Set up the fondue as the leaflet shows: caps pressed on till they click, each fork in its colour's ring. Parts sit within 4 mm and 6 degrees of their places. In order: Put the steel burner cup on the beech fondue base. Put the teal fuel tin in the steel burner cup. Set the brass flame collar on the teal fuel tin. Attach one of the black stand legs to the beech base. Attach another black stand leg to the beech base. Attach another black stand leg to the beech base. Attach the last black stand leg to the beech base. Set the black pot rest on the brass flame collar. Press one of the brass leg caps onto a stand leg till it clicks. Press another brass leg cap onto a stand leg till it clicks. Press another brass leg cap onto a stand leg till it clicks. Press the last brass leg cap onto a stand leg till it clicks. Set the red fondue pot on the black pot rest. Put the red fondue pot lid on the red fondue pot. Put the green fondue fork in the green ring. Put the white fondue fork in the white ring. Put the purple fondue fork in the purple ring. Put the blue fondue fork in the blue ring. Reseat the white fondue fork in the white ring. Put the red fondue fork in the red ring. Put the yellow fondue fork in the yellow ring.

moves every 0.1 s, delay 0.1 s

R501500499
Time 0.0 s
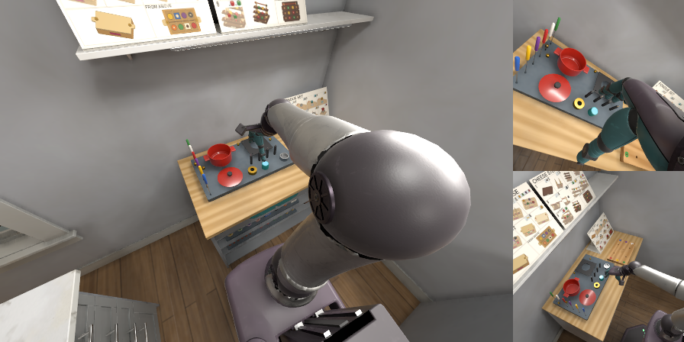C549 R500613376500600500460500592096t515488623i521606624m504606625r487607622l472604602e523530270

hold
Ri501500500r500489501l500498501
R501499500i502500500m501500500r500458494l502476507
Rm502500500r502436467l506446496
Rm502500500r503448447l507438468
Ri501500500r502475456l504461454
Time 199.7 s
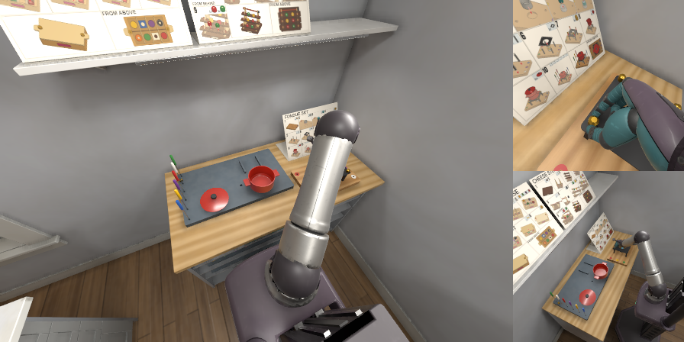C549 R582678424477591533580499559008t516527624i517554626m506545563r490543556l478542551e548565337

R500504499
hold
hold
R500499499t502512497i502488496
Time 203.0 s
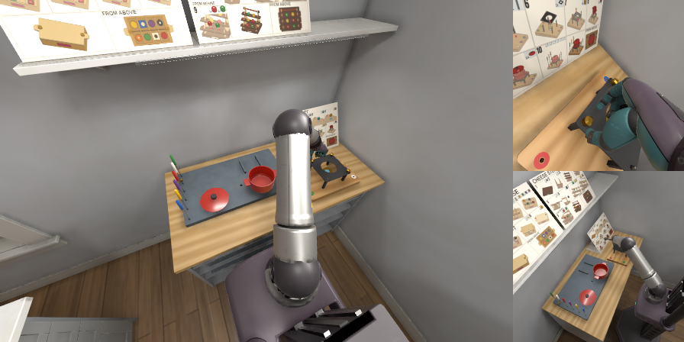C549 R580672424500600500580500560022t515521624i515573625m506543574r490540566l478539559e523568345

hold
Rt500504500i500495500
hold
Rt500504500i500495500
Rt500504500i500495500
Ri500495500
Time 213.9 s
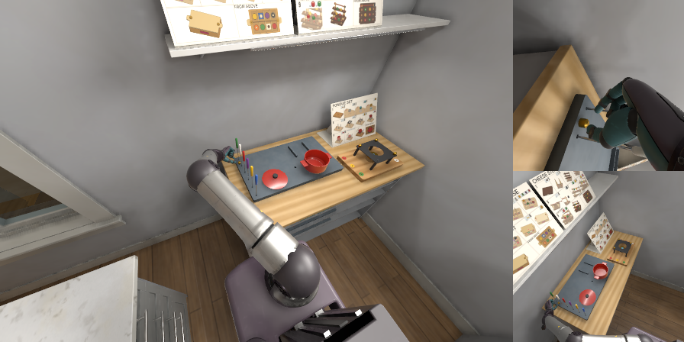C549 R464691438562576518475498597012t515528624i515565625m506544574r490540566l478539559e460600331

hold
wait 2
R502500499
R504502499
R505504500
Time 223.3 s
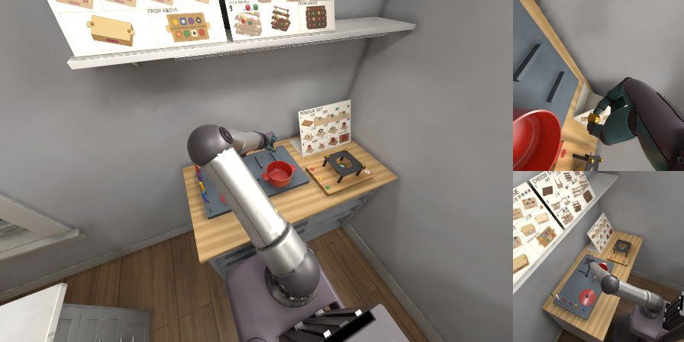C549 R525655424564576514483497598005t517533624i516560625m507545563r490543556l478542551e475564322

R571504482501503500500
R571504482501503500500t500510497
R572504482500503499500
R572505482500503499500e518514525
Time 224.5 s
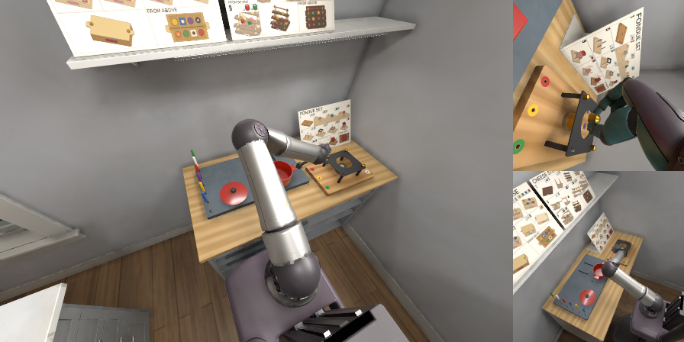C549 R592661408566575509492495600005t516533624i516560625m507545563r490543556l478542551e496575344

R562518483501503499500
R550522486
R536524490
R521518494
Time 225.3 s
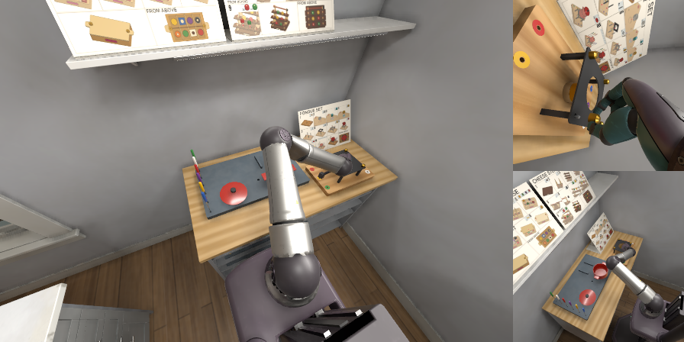C549 R618671402567574507495495600005t516533624i516560625m507545563r490543556l478542551e514587354

hold
hold
R499501499498500500500
R498504499496500499500t499510497
R498506500495500499500
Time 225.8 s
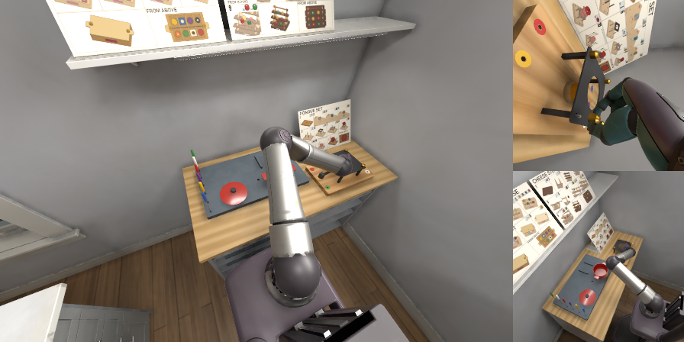C549 R618672402567574507495496600005t516533624i516560625m507545563r490543556l478542551e514588354

R498507500494500499500
R498507500494500499500
R499506499495500498500
R499506499
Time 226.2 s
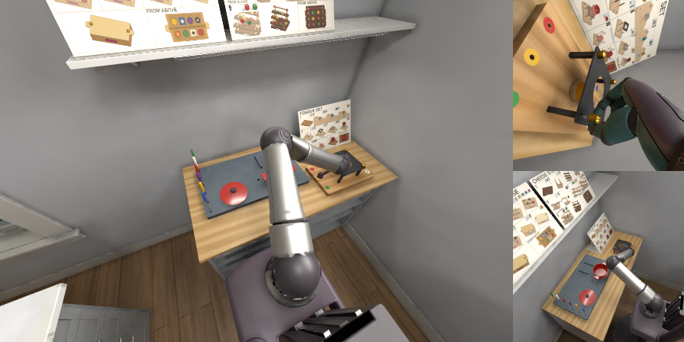C549 R617674402567574502495501600005t515533624i516560625m507545563r490543556l478542551e514588354

R499506499
R499506499
R500506499
R500506499
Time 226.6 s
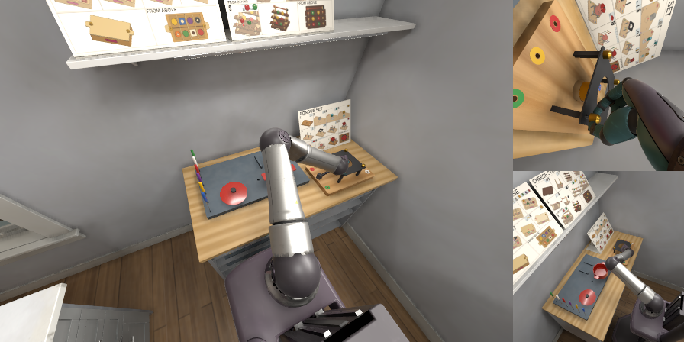C549 R617677402568573500495504600005t515533624i516560625m507545563r490543556l478542551e513589355

R500506499
R500505498
R499504498
hold
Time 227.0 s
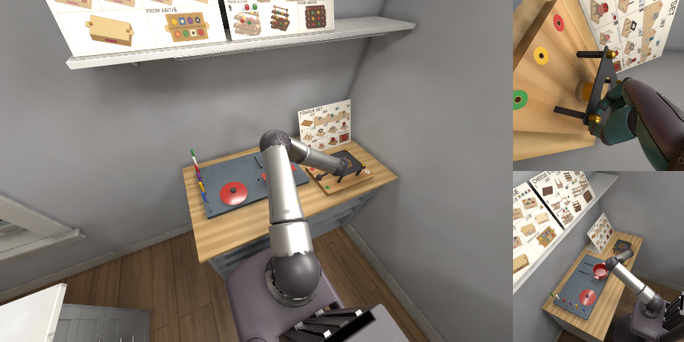C549 R617679402568573501495504600004t515533624i516560625m507545563r490543556l478542551e513591356

Rt502510497
R500501499t503512496i502488496
Rt503515495i502486495e499503501
Rt503517494i502484494
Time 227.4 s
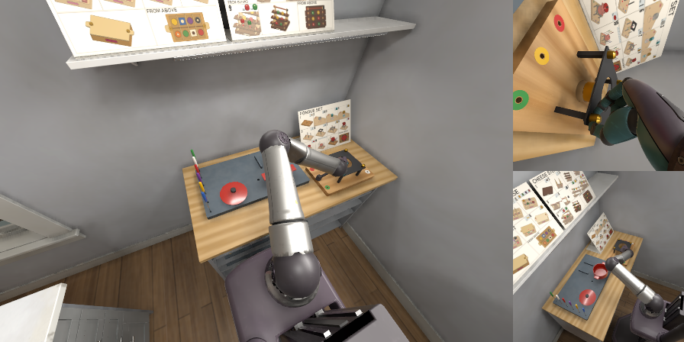C549 R617679402569573501495504600004t515534624i516560625m507545563r490543556l478542551e513592356

R500499499t503519493i503481493
R499499499t504520493i504480493
hold
Ri503480492
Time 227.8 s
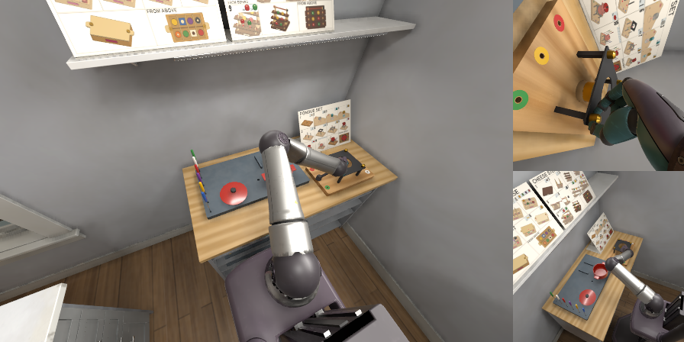C549 R617679402569573501495504600003t515534624i517560625m507545563r490543556l478542551e513592356

hold
hold
hold
Rt502521492i504479491
Rt502515495i503485495
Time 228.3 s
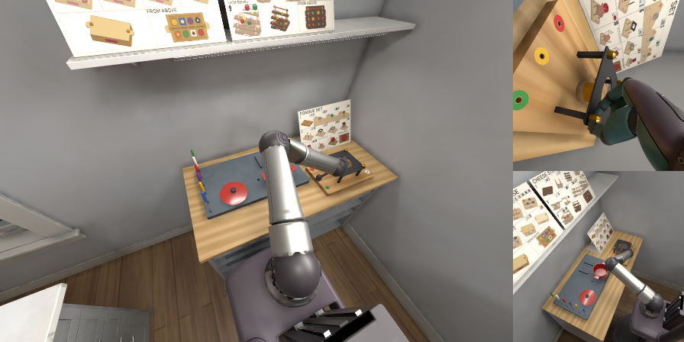C549 R617679402569573501495504600003t516534624i516560625m507545563r490543556l478542551e513592356

Rt501504499i501496499
Rt500499500i499501500
Rt500496500i499503500
Rt500495500i499505500m500500501
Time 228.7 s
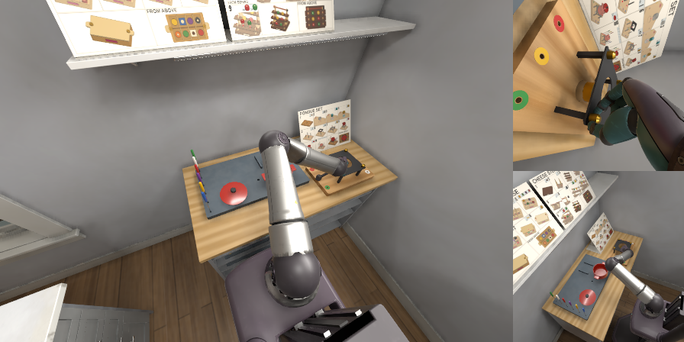C549 R617679402568573501495504600005t516533624i516561626m507545563r490543556l478542551e513592356

Rt500494500i500506500m500500502r500499502l500499501
Ri500507500m500499507r500498506l501498505
Rm500499505r500498505l501497505
R500499499500500502500i500504500m500499507r500497505l501498506
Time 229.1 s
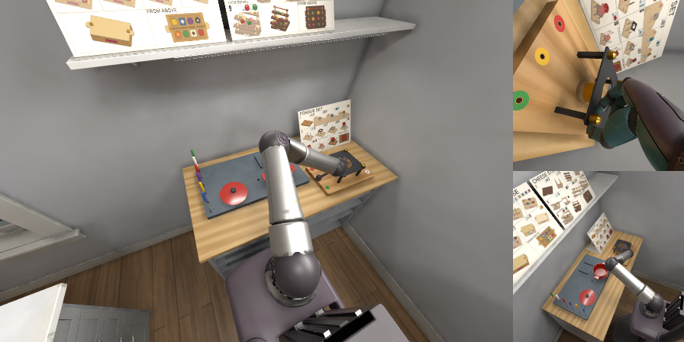C549 R617679402568573501495504600014t516527624i515567625m507544565r490542558l478541552e513592356

R501497499500500508500m500500505r500499505
R503495499500500515500m500500505l500500503
R504492499500500520500r500501503
R505490499500500522500i500499500l500500501
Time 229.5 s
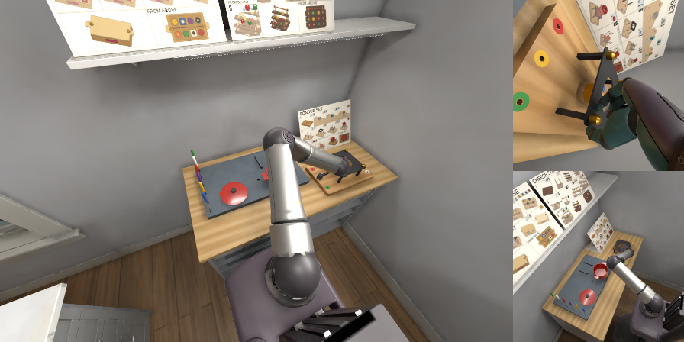C549 R617679402563577500495504600016t516526624i515570625m507543573r490540564l479539558e518587355

R505489500500500522500i500498500l500500501
R505489499500500522500i500497500
R505490499500500523500
R505491498500500523500
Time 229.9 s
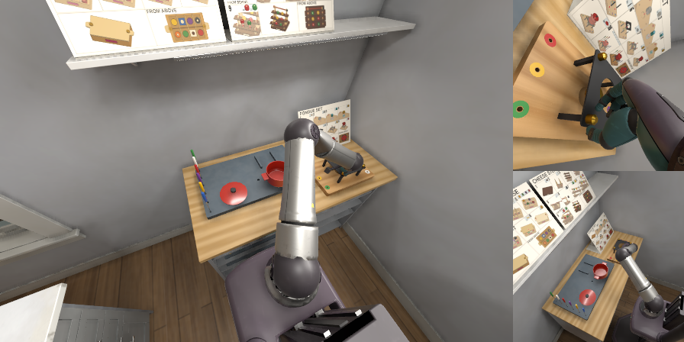C549 R618677402543590500494502600016t516526624i515569625m507544574r490540566l478539559e533577350

R505492498499500523500
R505492498499500523500
R505492498499501523500
R504492498500501522500
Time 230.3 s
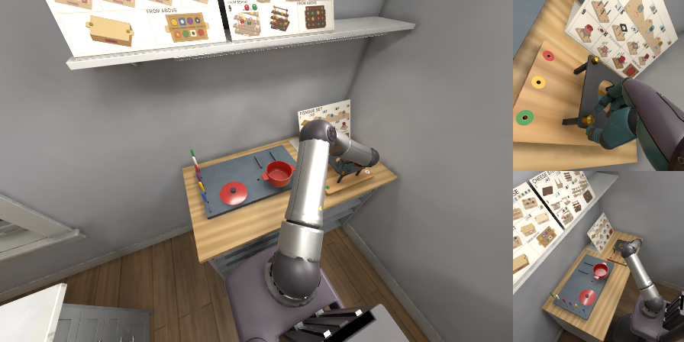C549 R618675402520598500493501600015t516526624i515568625m507544574r490540566l478539559e543578348

hold
R501497498500500509500
hold
hold
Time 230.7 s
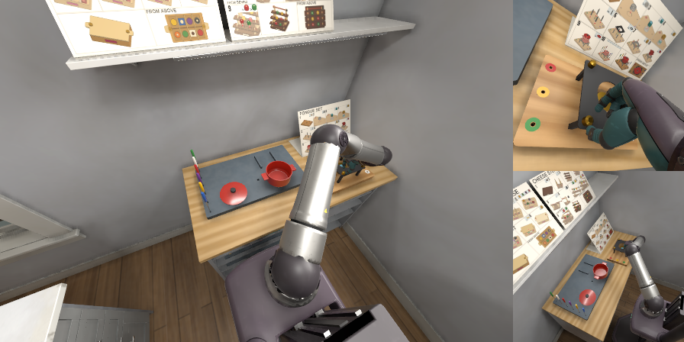C549 R618673402501600499494501600015t516526624i515568625m507544574r490540566l478539559e551580346

hold
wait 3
R498499499
R497499498
hold
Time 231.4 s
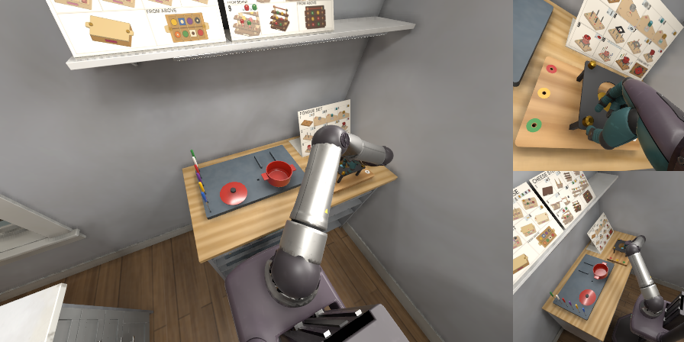C549 R619673402499600499494501600015t516526624i515568625m507544574r490540566l478539559e551581346

hold
hold
hold
Rt500504500i500496500
hold
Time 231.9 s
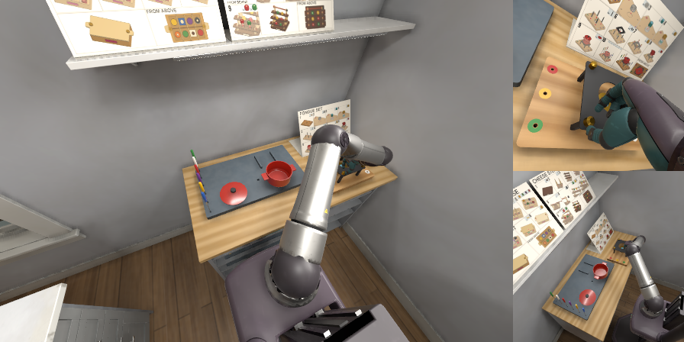C549 R618673402499600499494501600015t516526624i515568625m507544574r490540566l478539559e551580346

Rt499504500i500495500
Rt499504500i500495500
Ri500495500
Rt500503500i500495500
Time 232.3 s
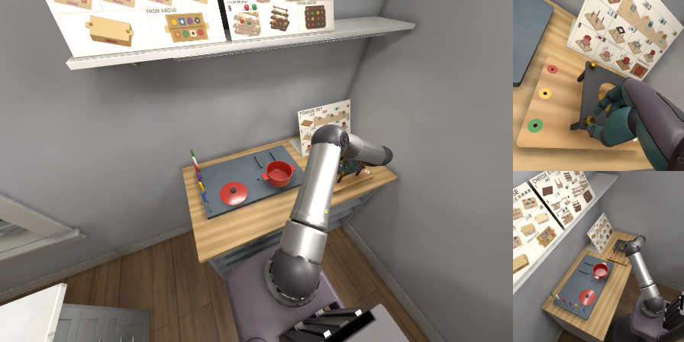C549 R618673402499600499494501600007t515531624i515562625m507544574r490540566l478539559e551580346

Rt500504500i500495500
Rt500504500
Rt500504500i500498500
Ri501496499
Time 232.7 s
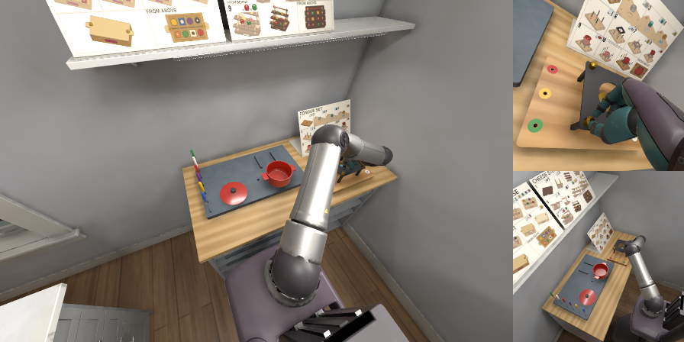C549 R618673402499600499494501600001t515535624i516557626m507544574r490540566l478539559e551580346

R500500499t501507498i502491497m500500498r500500498l501500498
R500502499t500501500i500501500m499500500r500500501l501500500
R500505499r500500501
R499506499l500500501
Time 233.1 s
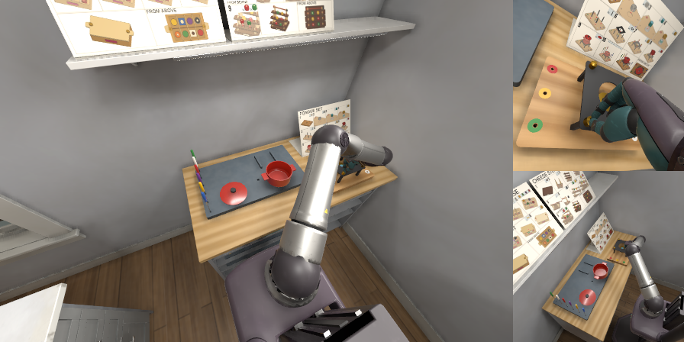C549 R618673402499600499494501600000t515538624i517553625m506544573r490540566l479539559e551581346

R499507499m500500501
R499507498
R500507498
R500508498
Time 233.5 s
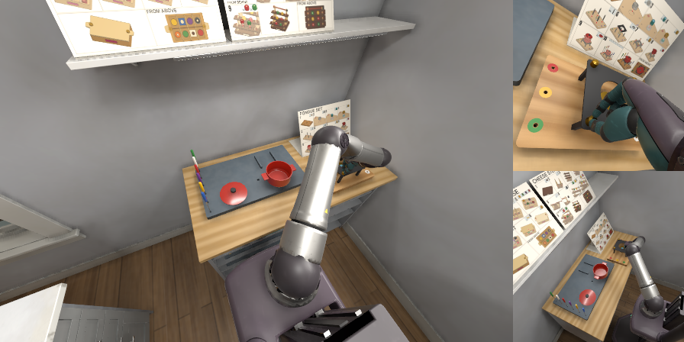C549 R618675402499600499494500600000t515538624i516556625m506544574r490540566l479539560e552582347

R500510498
R499512498
R499513498
R499515498
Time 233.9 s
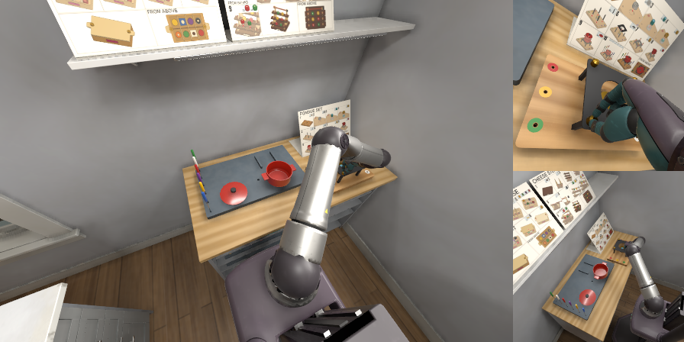C549 R619676403499600500494500600000t515537624i516557625m506544574r490540566l479539560e552582347

R500500499500500500500i500499500
hold
hold
hold
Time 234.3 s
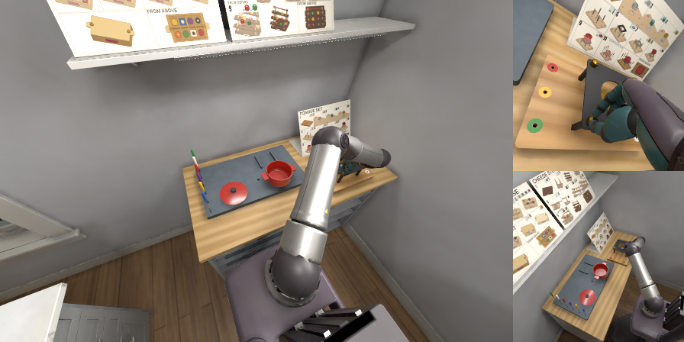C549 R618676402500600500494500600000t515536624i516557626m506544574r490540566l479539560e552582347

Rt500502500
hold
R499498498
R499492498
R499489498
R499489498
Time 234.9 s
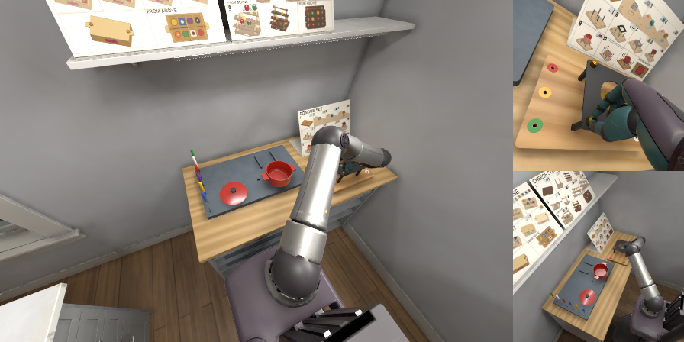C549 R618675402499600500494500600000t515536625i516557626m506544574r490540566l479539560e552582347

R499492498t500499500i500501500
Rt500499500
hold
hold
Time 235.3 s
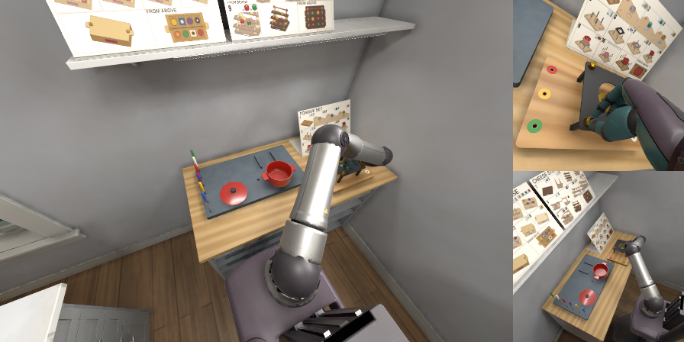C549 R618673402500600500494500600000t515537625i516557625m506544574r490540566l479539560e551580346

hold
Rt500499500i500503500
Rt500489502i499515503m500501511
Rt500471503i501529503m499509532
Rt500459500i504538500m498537547
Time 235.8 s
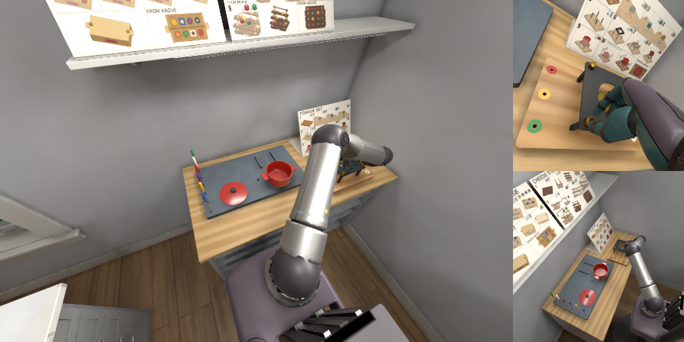C549 R618672402499600500494500600008t515531626i516566627m506543581r490540566l479539560e551580346

Rt500462496i505534496m500559538
Ri506521496m501547519
Ri505510497m502528502
Ri503503499m501512499
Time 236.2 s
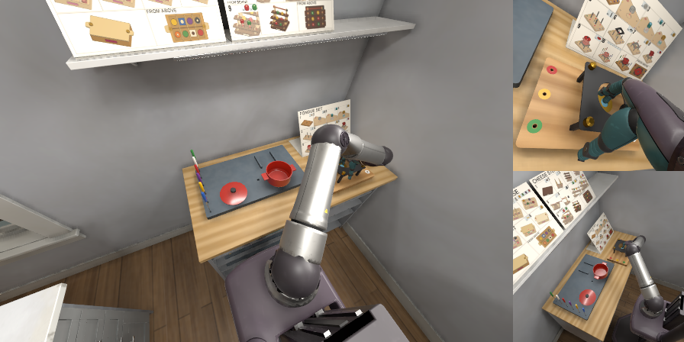C549 R618673402499600500494500600096t515490624i522604625m505598626r490540566l479539560e551580346

hold
hold
hold
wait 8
R481497496505503498500t500510501i500495500m500493500
